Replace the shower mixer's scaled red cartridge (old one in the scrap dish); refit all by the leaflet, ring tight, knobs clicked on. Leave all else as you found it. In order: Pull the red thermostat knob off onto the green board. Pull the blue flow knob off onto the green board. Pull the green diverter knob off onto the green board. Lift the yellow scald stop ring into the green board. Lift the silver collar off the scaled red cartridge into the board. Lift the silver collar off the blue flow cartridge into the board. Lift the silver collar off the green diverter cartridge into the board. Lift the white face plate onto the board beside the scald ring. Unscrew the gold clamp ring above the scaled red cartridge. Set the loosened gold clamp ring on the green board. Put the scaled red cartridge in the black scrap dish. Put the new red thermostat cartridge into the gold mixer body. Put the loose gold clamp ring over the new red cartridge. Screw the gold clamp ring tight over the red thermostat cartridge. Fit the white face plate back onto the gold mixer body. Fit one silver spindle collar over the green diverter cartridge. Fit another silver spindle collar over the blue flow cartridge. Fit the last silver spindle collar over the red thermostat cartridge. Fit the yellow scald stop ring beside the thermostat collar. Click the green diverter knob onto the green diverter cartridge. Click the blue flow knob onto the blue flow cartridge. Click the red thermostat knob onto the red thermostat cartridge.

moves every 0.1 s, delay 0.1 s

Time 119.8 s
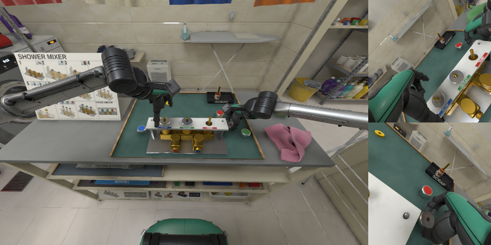C547 R557605341500600500499500600032t515521624i524569626m506569625r490542556l478541551e619535261 L484574327500600500466500406069t515509624i517396624m506455585r490460566l479461559e396542274 E501539

Lm500501494
Lm500500495
Lt500494502i500507502
R500498500 L499502507500499500500t500488502i500512502e501497501
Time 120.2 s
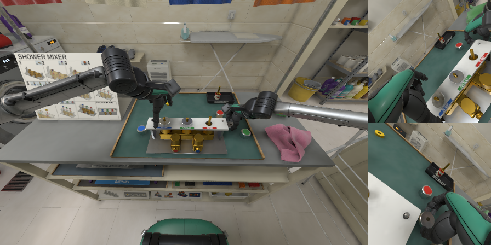C547 R557605341500600500499500600032t515521624i524569626m506569625r490542556l478541551e619535261 L484574327500600500466500406072t515512623i515394624m506457575r490460566l479461559e396542274 E501539

R500496500 L499506517500498500500t500485500i500516498
R500493500 L498511530500498500500i500512495
R500491499 L497515539500498500500t500492494i500511488
R500485500500499500500 L496517546500497500500t500491489i500511485
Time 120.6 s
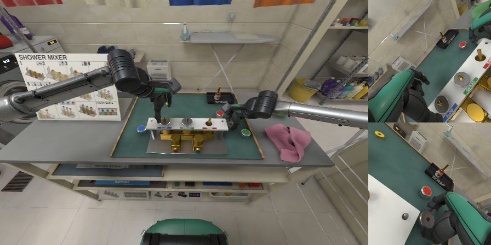C547 R557604341500600500499500600032t515521624i524569626m506569625r490542556l478541551e619535262 L484577333500600500468500405048t515497624i515412623m506457574r490460566l479461559e398542276 E501539

R499478499500497500500 L496518549501496500500t501489484i501511488
R496467498500495500500 L496520551501496500500t501490487i500503493e520505514
R492457496500493500500 L496520551501496500500t500495492i500503498e522504515
R485452492500492500500 L496520551501497500500t500497498i500501500e525505515
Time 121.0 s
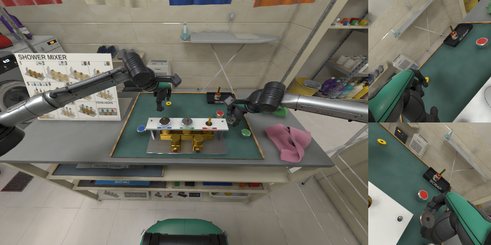C547 R557597341500600500497500600032t515521624i524569626m506569625r490542556l478541551e620532260 L483583350500600499472499404031t516486611i516424608m506457574r490460566l479461559e405545281 E501539

R477454488500492500500 L496521550501497500500t500499500i500503500e528507515
R468460484500492500500 L496521548502496500500t501496500i501505499m500500499r500500499l500500499e529506514
R461469481500491500500 L497521544502496500500t500498500i500501500m500500501r499500500l500500501
R457480479499492500500 L497519534i500499500
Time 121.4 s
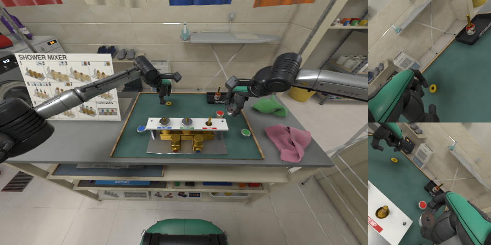C547 R548577337500600501485499599032t515521624i524569626m506569625r490542556l478541551e619527260 L481593373500600499477499403025t516482607i516427607m506457574r490460566l479461559e416547287 E501539

R457489479499492500500 L498517524501498500500m500500501r500500501l500500501
R463496481500494500500 L499511514
R472500486500495500500
R484501492i498490497m501492498r499501499
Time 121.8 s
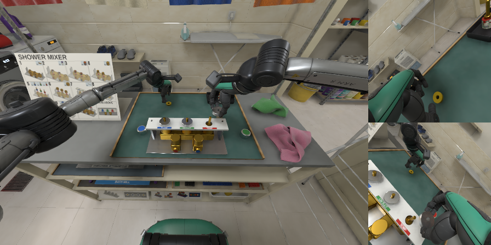C547 R531572328501600500474500597032t515521624i524569626m506569625r490542556l478541551e614524267 L480600383500600499479499402024t516480607i516426607m506457575r490460566l479461560e425549290 E501539

hold
R499500499
hold
hold
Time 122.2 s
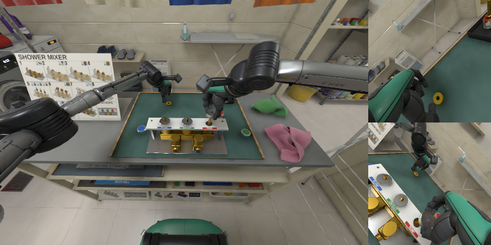C547 R527572327500600500472500596033t515521624i524569625m507569625r490543556l478542551e613524269 L480600384500600500480500402024t516480607i516426607m506457575r490460566l479461560e425549290 E501539

R499503500
R498508501500500501500
R498512501
R500514500
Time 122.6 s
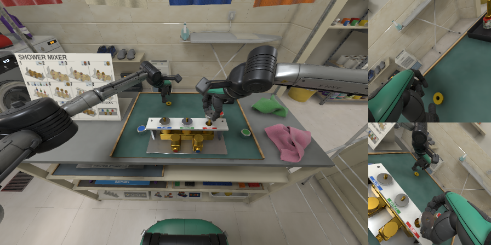C547 R526574327500600500472500596033t515521624i524569625m507569625r490543556l478542551e612524269 L480600384500600500480500402024t516480607i516426607m506457575r490460566l479461560e425549290 E501539

R500514499
R500514499
R499512500
R500510500t502515497i498492498m499493498
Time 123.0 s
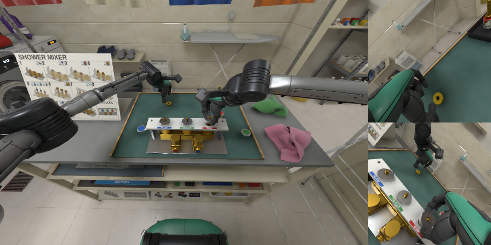C547 R526580327500600500472500596033t515521624i524569625m507569625r490543556l478542551e612527270 L480600384500600500480500402024t516480607i516426607m506457575r490460566l479461560e425549290 E501539

R500509500t501505499i499497499m500498499e499500501
R500509499t500499500i500501500m500501500
Rt500499500
R500502500t500499500i500502500m500502500
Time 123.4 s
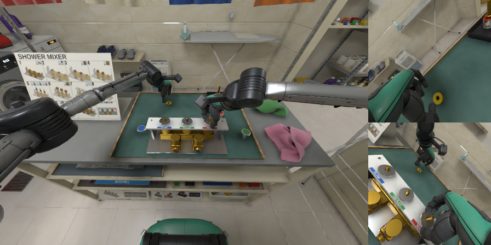C547 R526584327500600500472500596035t515520624i524570625m507570625r490543556l478542551e612527270 L480599383500600500480500402024t516480607i516426607m506457575r490460566l479461560e425549290 E501539

R500500500t500498500i500502500m500503500
Rt500495500i500507500m500507500r500499501l500499501
Rt500491500i500513500m500513500r500499502l500499504
Rt500494500i500513500r500498506l500499503
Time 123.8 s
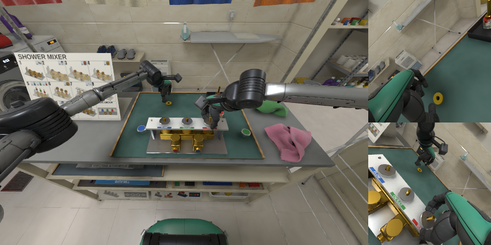C547 R526584327500600500472500596040t515517624i524572625m507573625r490543556l478541551e612527270 L480599383500600500480500402024t516480607i516426607m506457575r490460566l479461560e425549290 E501539

Ri500511499r500499504l501498504
Ri500502500m499500500l501499504 L500500500
Ri500498500m500498500r501498503l501499504 L500506500
Ri500496500r501498503l501500503 L500512499
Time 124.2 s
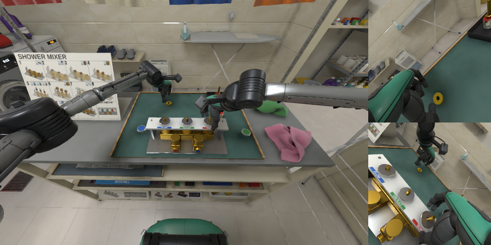C547 R526584327500600500472500596058t515511624i524586625m506584625r490541561l478539557e612527270 L480599383500600500480500402024t516480607i516426607m506457575r490460566l479461560e425549290 E501539

R500498500i500497500r500499503 L500518499
R500496500 L500520499
R500492500r500501501 L501520499
R501489500r500501502 L501517499t501497499i500502500
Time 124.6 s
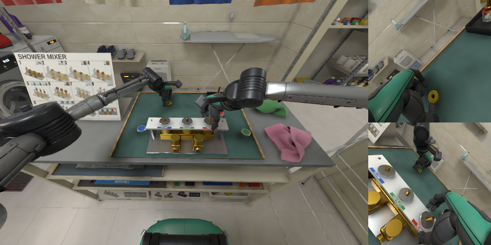C547 R526583327500600500472500596056t515511624i524582625m507582625r490539564l479539559e612527270 L480607383500600500480500402024t516480607i516426607m506457575r490460566l479461560e426552290 E501539

R508487500500502500500t500501500m500499500 L500510499t501494499i500505500
R517489500500504500500 Lt501495500
R529495500500507500500 Li501505500
R540502501500509500500 L500501500i500505500
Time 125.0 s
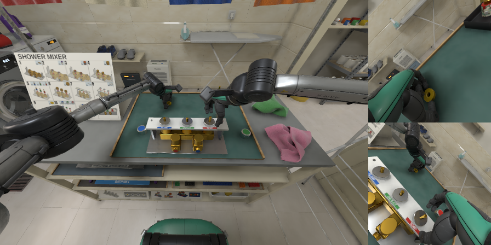C547 R529579327499600500475500597055t515512624i524582625m507582625r490540566l479539559e614526267 L481610383500600500480500402018t517476606i517429607m506457575r490460566l479461560e427554289 E501539

R548509501500511500500 Lt500499500
R550514501499512500500 Lt500498500i500505501
R550518502500512500500 Lt500497500
R548521502500512499500 Lt500500499i500501500
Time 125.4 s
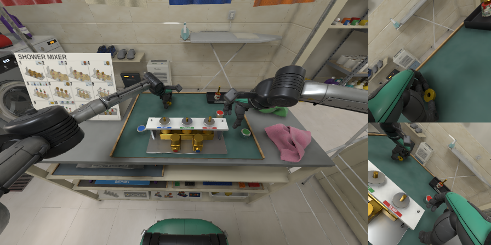C547 R550582327499600500491500600054t515512624i524582625m507581625r490540566l479539559e622529256 L481610383500600500480500402014t517474607i517434608m506457575r490460566l479461560e427554290 E501539

R544525501500512499500 L500501499t500498498i500502498m500500498r500500498l500499498
R537526501500511500500 Li501503498m500500497r500500497l501500497
R526525501500509500500 Lt501496499i501504499m500500497l501500497
R516521500500506500500e500501497 Lm500500497r500500497l501500497
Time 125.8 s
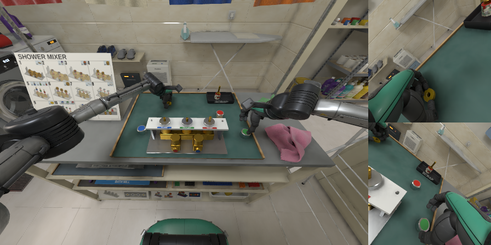C547 R566592328499600500507500600054t515512624i524582625m507581625r490540566l479539559e627533245 L481610383500600500480500402013t517473606i518434607m506457572r490460564l479461558e427554289 E501539

R507513500500503499500 Lm500500497r500500497
Li500504499m500500497l500500498
R500501500 Lt500497499m500500497r500500497l500500498
hold
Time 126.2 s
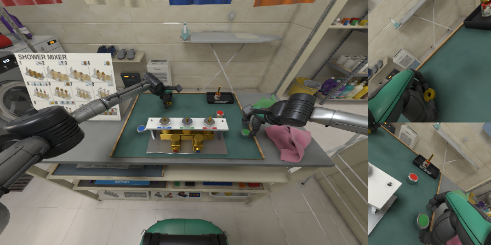C547 R569597328500600500511500599054t515512624i524582625m507581625r490540566l479539559e627533244 L481610383500600500480500402013t518473606i518434607m506457569r490460561l479461555e427554289 E501539

Lm500500497r500499498l500499498
hold
L500498500
L500495500m500499499r499499499l500499499
L500491500
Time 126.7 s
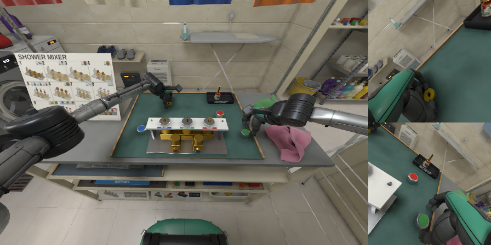C547 R569597328500600500511500599054t515512624i524582625m507581625r490540566l479539559e627533244 L481610383500600500480500402013t517473607i517434607m506457565r490459559l479460553e427554290 E501539

L502487497501501500500
L508484490501503500500e492492500
L515481481500505500500
L523478472499507500500
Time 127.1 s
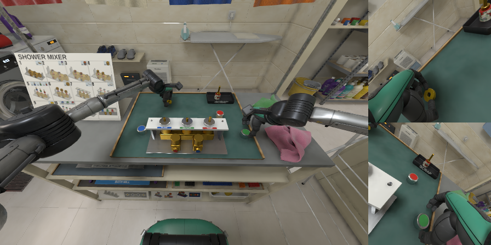C547 R569597328500600500511500599054t515512624i524582625m507581625r490540566l479539559e627533244 L482606382500600501478501402013t517473607i517434608m506456565r490458558l478459552e425552289 E501539

L528476465499508500500
L532475461500509500500
L533475459500509500500
L535476458499510500500e497491501
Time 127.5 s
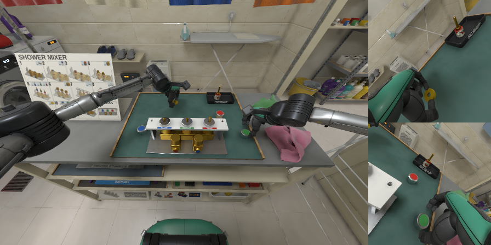C547 R569597328500600500511500599054t515512624i524582625m507581625r490540566l479539559e627533244 L492597369500600501468501405013t517473607i517434608m506456565r490458558l478459552e420550288 E501539

L535476458499510500500
L535477457499510500500
L535477457499510500500
L535478457499509500500
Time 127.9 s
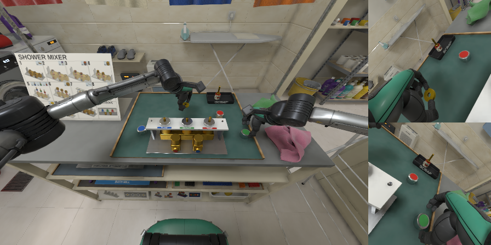C547 R569597328500600500511500599054t515512624i524582625m507581625r490540566l479539559e627533244 L506588352500600501456501410013t517473607i517434608m506456565r490458558l478459552e419547289 E501539

L534480458499509500500
L533482460499509500500e513492506
L529486464499508500500e513492506
L523492471500507500500
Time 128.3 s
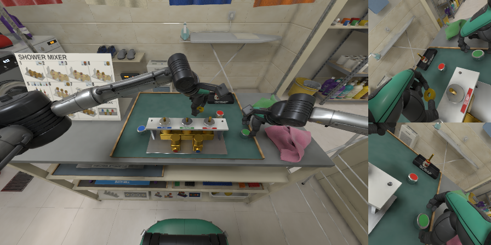C547 R569597328500600500511500599054t515512624i524582625m507581625r490540566l479539559e627533244 L519580335500600501445500417013t517473607i517434608m506456565r490458558l478459552e424545291 E501539

L516497480
L507499491
L502500497499501500500
hold
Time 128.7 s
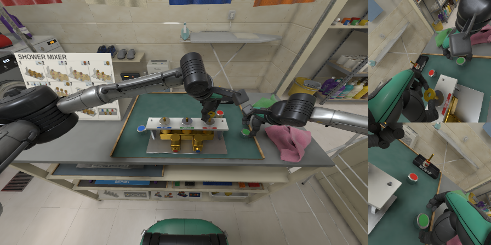C547 R569597328500600500511500599054t515512624i524582625m507581625r490540566l479539559e627533244 L526577327499600501440500420013t517473607i517434608m506456565r490458558l478459552e428543292 E501539

hold
R500508500 L500505500500500499500
R500515500t500503500i500497500m500497500 L499510500
R500520499500501500500t500505500i500495500m500495500 L499514500
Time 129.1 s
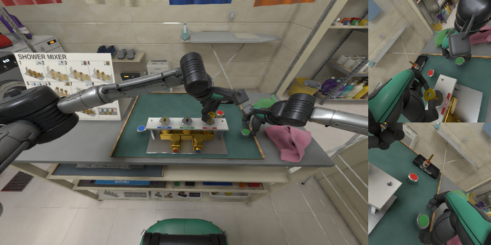C547 R569598328500600500511500599054t515512624i524582625m507581625r490540566l479539559e627533245 L526578327500600500439500421013t517473607i517434608m506456565r490458558l478459552e427544292 E501539

R500518500i500495500m500495500 L500512500
R499511500t500504500i500495500m500495500 L500512500
R499504500t500504500i500495500m500495500 L500511499t499498499r500499499
Rt500504500i500495500m500495500 L500507500t500499500i500501500r500500499
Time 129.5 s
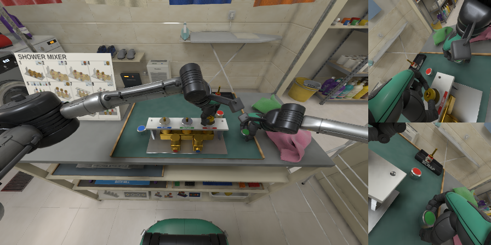C547 R569605328500600500511500599044t515517624i524576625m507576625r490540566l479539559e627535246 L526583327500600500439500421013t518473607i517434608m506456565r490458558l478459552e427547291 E501539

Rt500504500i500495500m500495500 L500502500t500501500i500499500r500501500
Rt500504500i500495500m500495500 Lt500502500r500500501
Rt500504500i500495500m500495500 Lt500502500i500498500
Rt500499500i500495500m500500499 Lt500503500i500497500
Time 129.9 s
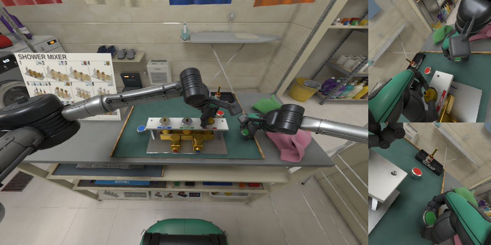C547 R569605328500600500511500599034t515521624i524570625m506570626r490540566l479539559e627535246 L526585327500600500439500421015t517474607i517433608m506456565r490459558l478459552e427547291 E501539

Rt500503499i500499499m500498499 Lt499506501i499493500m500500501r500500501l500500501
Rt500508498i499498499m500497498r500500498l500500498 Lt499508500i499491500m500501505r500502503
Ri499499499m500497499r500500497 Lt499507500m500501507r500502504l501502505
Rt500505500l500500497 Lt500503499i500498500m500500506
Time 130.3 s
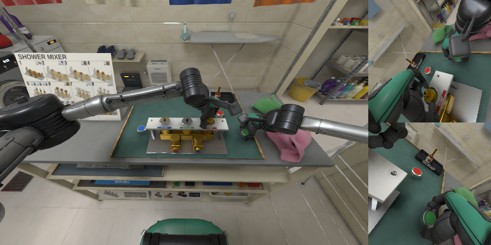C547 R569605328500600500511500599033t515521624i524569625m507569625r490540566l479539559e627535246 L526585327500600500439500421023t517480607i517427607m506456566r490459559l478459553e427547291 E501539

Rr500500497 Lt500499499i500501500m500500504r500501503l500500503
Rr500500497l501501498 Lm500500503r500500502l500500503
Rt500505499l501501498 Lr500500502l500500502
Rr500501498l500501498 Lt501499500r500500502
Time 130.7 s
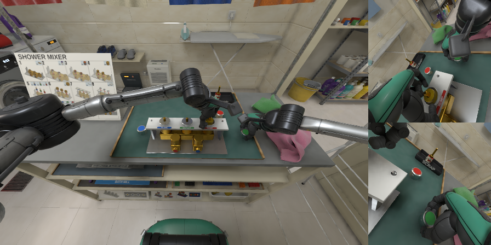C547 R569605328500600500511500599032t515522625i523569625m507569625r490540562l479539556e627535246 L526585327500600500439500421026t517482606i517425607m506457573r490461564l478460557e427548291 E501539

L500499500r500500502l500500501
Rt501506499 L500496500t500500501r500499501
Rr499501499 L500492500t499500500
Rl500500499 L500486500t499500500
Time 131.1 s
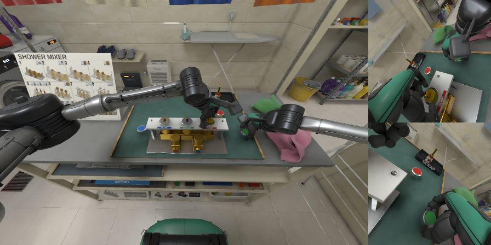C547 R569605328500600500511500599032t515522624i523569625m507569625r490541560l478540554e627535246 L526584327500600500439500421025t517481606i516425607m506457574r490460566l478461559e427547291 E501539

Rt500506499r500501499 L500480500
Ri500497500 L500474499
Rm500496500 L500471499e501484502
Rr500500499 L499479500
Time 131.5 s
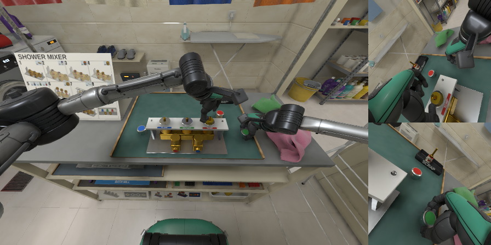C547 R569605328500600500511500599032t515522624i524569625m507569625r490542559l478540553e627535246 L526576327500600500439500421025t516481606i516425607m506457574r490460566l478461559e427544292 E501539

Rm500496499l500501499
Rt500507499 L500500500
hold
hold
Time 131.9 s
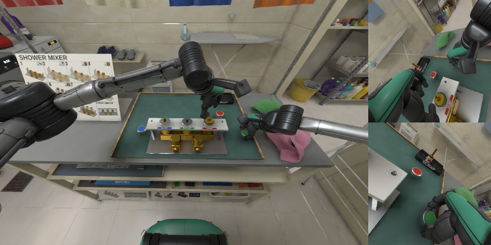C547 R569606328500600500511500599032t515522624i524569625m507569625r490542558l478541552e626535246 L526573327500600500439500421025t516481606i516425607m506457574r490460566l478461559e428542293 E501539

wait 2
Lt501501504i500497506m500500504
Lt503509513i501487515m499495523
Lt502520517i503476517m499472544
Lt498527512i505476510m500448544
